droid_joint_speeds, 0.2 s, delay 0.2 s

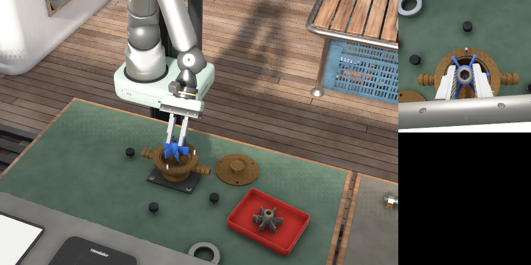R joints -38 15 8 120 -63 30 -86, 469 308 140, 62 4 -78, 7 -100 0, 23. Torso joints 342. Camera 1408 740 1081, -70 -27 -66, -37 93 1

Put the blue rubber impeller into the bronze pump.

[-0.09, 0.07, -0.02, -0.07, 0.04, 0.23, 0.26, 1.00, 0.000]
